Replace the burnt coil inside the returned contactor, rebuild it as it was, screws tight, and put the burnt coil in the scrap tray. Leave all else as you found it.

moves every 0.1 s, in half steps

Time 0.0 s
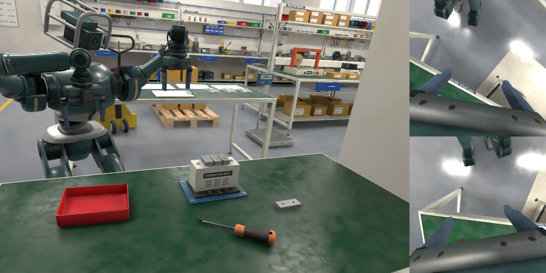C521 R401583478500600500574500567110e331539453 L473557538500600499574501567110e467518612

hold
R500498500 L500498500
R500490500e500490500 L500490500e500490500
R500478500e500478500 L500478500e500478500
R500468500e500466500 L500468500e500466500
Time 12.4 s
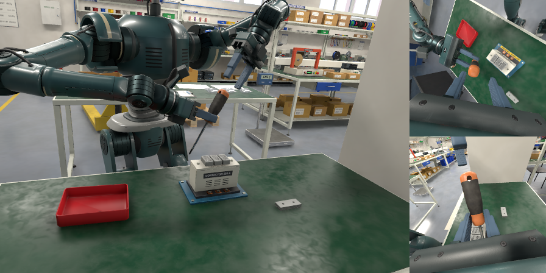C521 R508556436581537546553489416026e389530405 L519532446457582463562557555050e565475538

L487518488
hold
hold
hold
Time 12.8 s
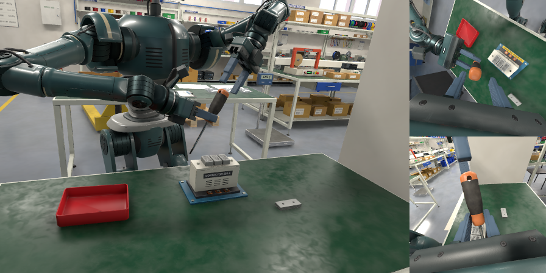C521 R508556436581537546553489416026e389530405 L518535445457582463561557555050e564475536

L492508491499502497500
L485516481
L484526478499502497500
L483532480
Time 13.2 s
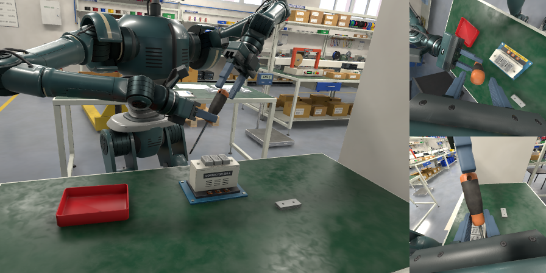C521 R508556436581537546553489416026e389530405 L515538442458582463563557553050e563476531

L479544481
L474550477
L477546478e487506460
L482534484
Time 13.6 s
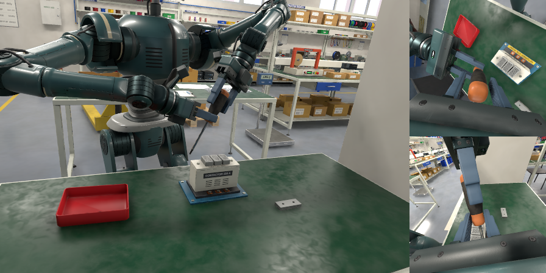C521 R508556436581537546553489416026e389530405 L510549436458583462563556553050e561478523

L490518493
hold
L500500500
L500500500500500500460
L500500500500500500460
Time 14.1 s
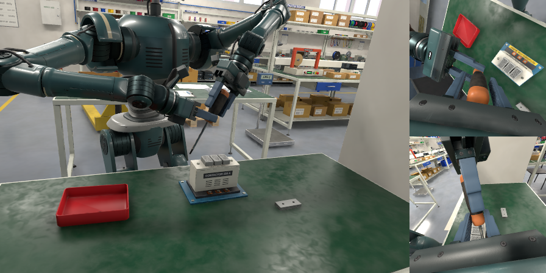C521 R508556436581537546553489416026e389530405 L509550436458582462563557553050e561478521

L500500500500500500460
L500500500500500500460
hold
hold
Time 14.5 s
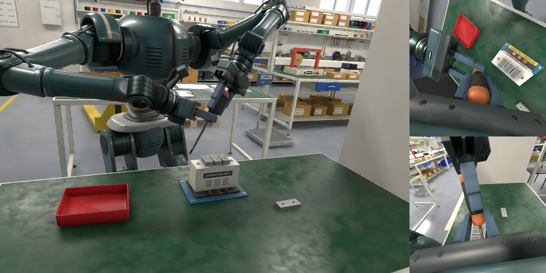C521 R508556436581537546553489416026e389530405 L509550436458582462563557553029e561478521

hold
hold
R500500500500500500519
hold
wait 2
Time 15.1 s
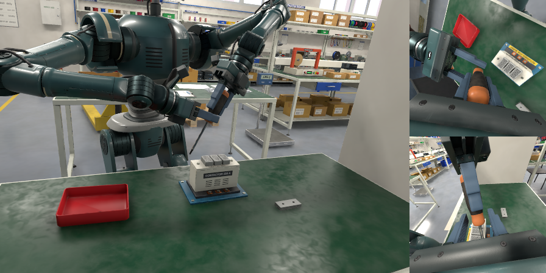C521 R508556436581537546553489416045e389530405 L509550436458583462563556553029e561478521

hold
hold
R493498496
R484492491
R468486482499500502535
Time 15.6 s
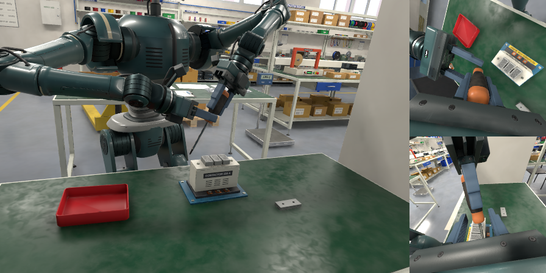C521 R506555435581537546553489416045e387530405 L509550436458583462563556553029e561478521

R451482470499500504500
R444492459496500513500 L499498502502502494500
R447508456490502526500 L495496503508504488500
R449522455487504536500 L491496501515506478500
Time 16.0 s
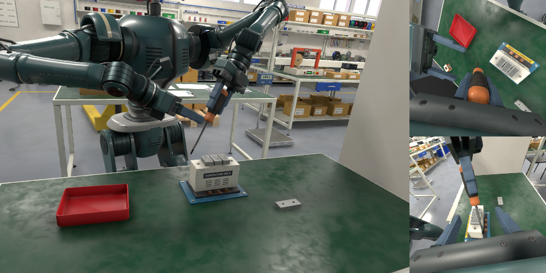C521 R494555426575550543553492416078e378525408 L508550436462587467568550554029e559476520

R449532448484506543500 L485498502524512464500
R446538445481508548500 L479500502531514455500
R444538445480508550500 L475504500535516454500
R444536445481510548500 L479508500531514462500e412484435
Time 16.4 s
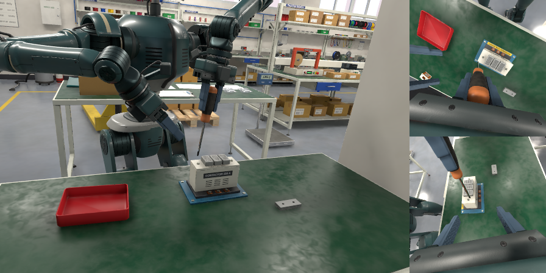C521 R482562415554578531550500413080e378520408 L503550437490599491584513553029e541468506

R444536445479510548500 L485508500521510473500e435492454
R444534445477510547500 L491506501511506485500e462498475
R445532443477512547500
R444530445475512547500e524490489
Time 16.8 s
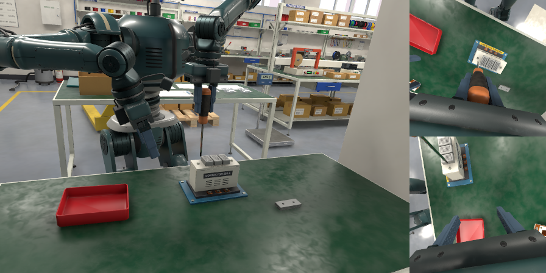C521 R469570402524596513541502409080e381518406 L502552437500600498586500550029e531467500

R447528448476512543500e522490490
R455522457481508534500e519490491
R469514471486506523500e516496495 L500500500502500501500
R484506484491504514500
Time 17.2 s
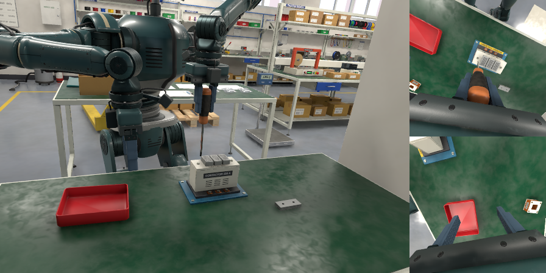C521 R460574395502600500535499406080e385516405 L502552437500600499586500550029e532467500

hold
hold
R500500500
hold
Le513510500
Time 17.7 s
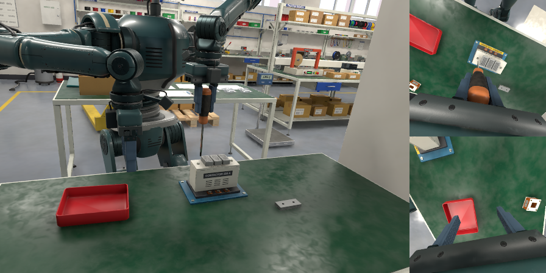C521 R460574394501600499535499406080e385516404 L502552437500600499586500550029e532467500

Le537532497
Le550550495
Le550558493
Le547564492
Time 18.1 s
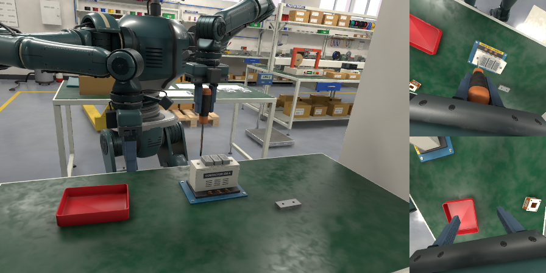C521 R460574394501600499535499406080e385516404 L502551437500600499586500550029e541477499

Le541570490
L499500497e535574490
Le527576488
Le521576488
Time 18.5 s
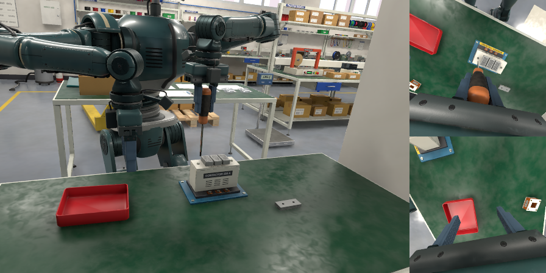C521 R460574394501600499535499406080e385516404 L502551437500600499586501550029e548492496

L500500500498500499500e516584488
Le509576490
hold
hold
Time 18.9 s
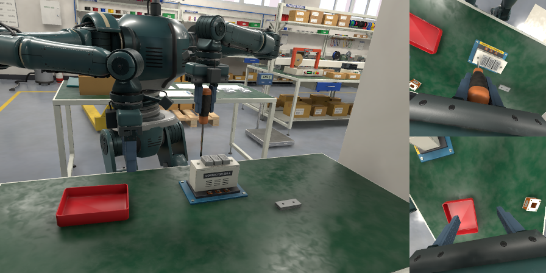C521 R460574394501600499535499406080e385516404 L502552437500600498586501551029e551506494

hold
L494512505502516501500
L493524508502532501500
L494524506502538501500
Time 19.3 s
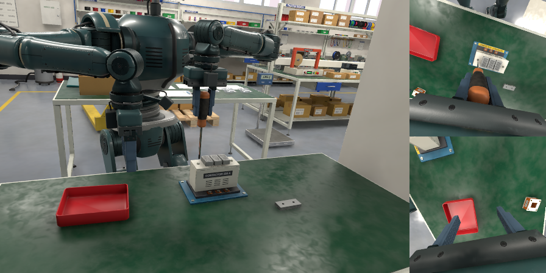C521 R460574394501600499535499406080e385516404 L501554438500600499592501540029e551508494

L496516505500534500500
L497512503500520500500
L499510502
L500510500
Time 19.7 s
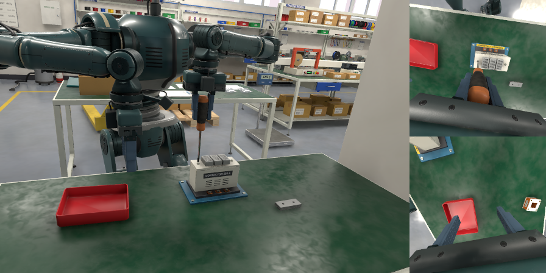C521 R460574394501600499535499406080e385516404 L500558438500600500597500525029e551510494

L500508500500494500500
L500506500500456500500
L500506500501414503500
L500502500501396503500
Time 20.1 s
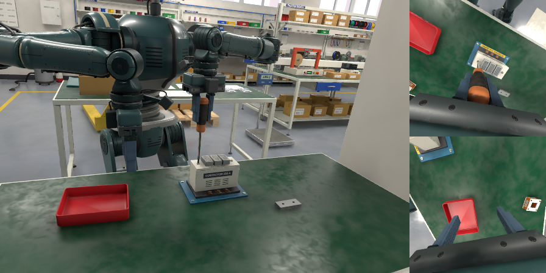C521 R460574394501600499535499406080e385516404 L501558438500600499578501562029e551510494

L500504500502392501500
L497502501500390500500
L499502502500398500500
L499502502499436502500
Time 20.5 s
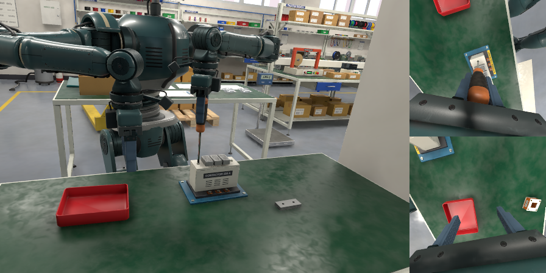C521 R460574394501600499535499406080e385516404 L500558438500600499514501599029e551509494

hold
hold
hold
L498504499501456503500
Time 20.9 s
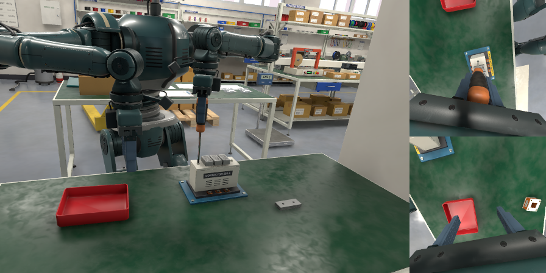C521 R460574394501600499535499406080e385516404 L501558438500600499506501600029e551509494

L500504500501412503500
L498504499501396503500
L498504499499394502500
L498504499499394502500
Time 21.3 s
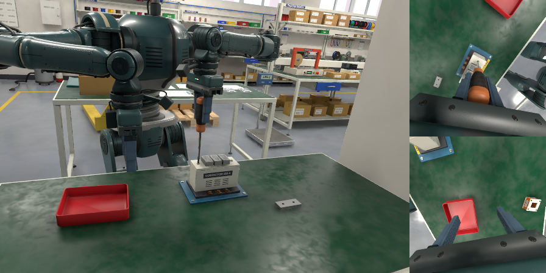C521 R460574394501600499535499406080e385516404 L501558438501600499434501575029e551508494

L498504499499394502500
L498504499499394502500
L498504499499394502500
L500504500499394502500
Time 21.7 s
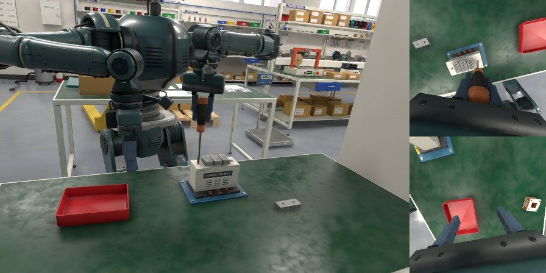C521 R460574394501600499535499406080e385516404 L501558438501600499401501515029e551507494

L500504500499394502500
L498504499500394500500
L498504499500394500500
L500504500500394500500
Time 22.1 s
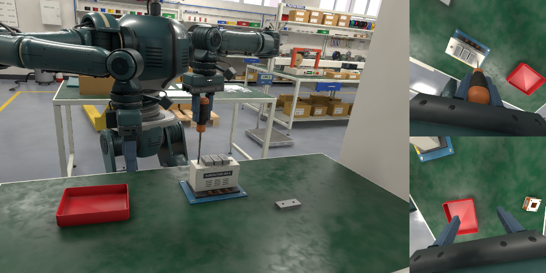C521 R460574394501600499535499406080e385516404 L500558438501600500426500432029e551505494

L500504500499400502500
L500504500499438502500
hold
hold
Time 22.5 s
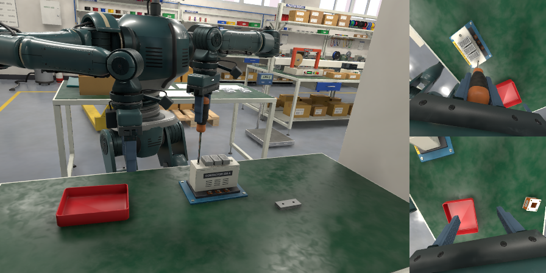C521 R460574394501600499535499406080e385516404 L500558438500600500457500410029e551505495

L500504500500500500500
hold
hold
L501504498500464500500
L501504498500428500500
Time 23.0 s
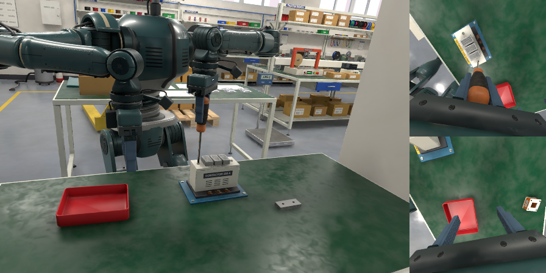C521 R460574394501600499535499406080e385516404 L500558438500600500467500406029e551504495

L501504498500412500500
L501504498500412500500
L500504500500412500500
L500504500500416500500
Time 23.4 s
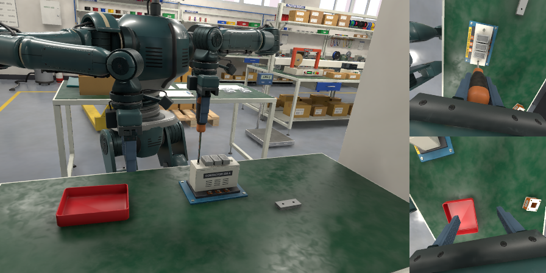C521 R460574394501600499535499406080e385516404 L500558438500600500539500408029e550503495

L500504500500448500500
L500504500500482500500
hold
hold
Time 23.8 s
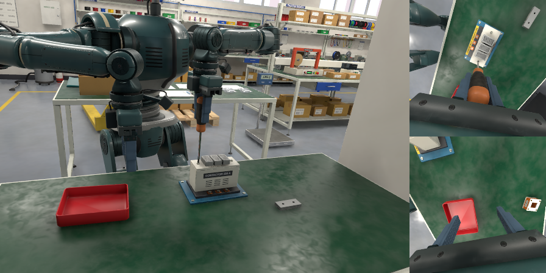C521 R460574394501600499535499406080e385516404 L500558438500600500553500415029e550502495

L500498500500506500500
L500492500500516500500
L500492500500554500500
L500496500500596500500
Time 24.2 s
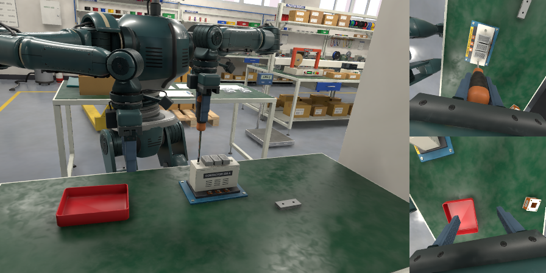C521 R460574394501600499535499406080e385516404 L500557438500600500526500404029e550502495

L500498500500614500500
L501498498500616500500
L500500500500616500500
L500500500500618500500
